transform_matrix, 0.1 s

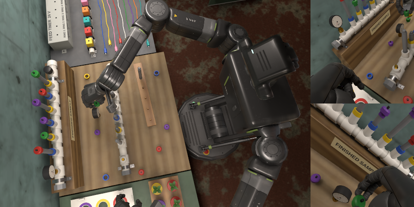R 661 -97 132, 0 0 -100, 100 -1 0, 16, tips 15 32 124, 25 63 125, 5 63 125, -10 41 57, -22 41 51. L 575 303 163, -12 -21 -97, -87 50 0, 26, tips 15 -19 124, 15 -76 125, 6 -44 74, -10 -41 66, -21 -40 59. Base. Camera 464 193 991, -6 -27 -96, -98 19 0
right matrix: 0.006 1.000 0.000 0.661 1.000 -0.006 0.001 -0.097 0.001 0.000 -1.000 0.132; gripper: 0.016; thumb: 0.015 0.032 0.124; index: 0.025 0.063 0.125; middle: 0.005 0.063 0.125; ring: -0.010 0.041 0.057; little: -0.022 0.041 0.051
left matrix: -0.483 -0.867 -0.121 0.575 -0.840 0.498 -0.214 0.303 0.246 -0.002 -0.969 0.163; gripper: 0.026; thumb: 0.015 -0.019 0.124; index: 0.015 -0.076 0.125; middle: 0.006 -0.044 0.074; ring: -0.010 -0.041 0.066; little: -0.021 -0.040 0.059
base: 0.000 0.000 0.000

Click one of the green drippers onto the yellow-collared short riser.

right matrix: 0.005 1.000 0.001 0.636 1.000 -0.005 0.003 -0.042 0.003 0.001 -1.000 0.154; gripper: 0.001; thumb: 0.019 0.065 0.108; index: 0.021 0.045 0.119; middle: 0.005 0.046 0.117; ring: -0.010 0.042 0.056; little: -0.021 0.041 0.052
left matrix: -0.483 -0.867 -0.122 0.575 -0.840 0.498 -0.214 0.304 0.247 -0.001 -0.969 0.163; index: 0.015 -0.075 0.125; little: -0.021 -0.039 0.059
